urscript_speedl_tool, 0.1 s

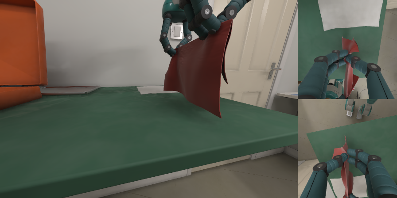R 99 -72 176, 1 100 0, -100 1 -9, 0, tips 0 -7 143, 12 7 144, -12 7 145. L 84 -71 350, 0 100 0, 100 0 10, 0, tips 0 4 142, 12 -7 145, -12 -8 144. Base. Head 12 14. Camera 981, 0 25 97, 100 0 0

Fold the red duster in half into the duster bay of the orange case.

speedl(in_tool([0.000, 0.000, 0.000, 0.00, 0.00, 0.00]), a=5) # right
rq_move(254) # right
set_thumb([0.000, 0.000, 0.000]) # right
set_index([0.000, 0.000, 0.000]) # right
set_middle([0.000, 0.000, 0.000]) # right
speedl(in_tool([0.000, 0.000, 0.000, 0.00, 0.00, 0.00]), a=5) # left
rq_move(255) # left
set_thumb([0.000, 0.000, 0.000]) # left
set_index([0.000, 0.000, 0.000]) # left
set_middle([0.000, 0.000, 0.000]) # left
set_base([0.000, 0.000, 0.00])
set_head([0.00, 0.00])
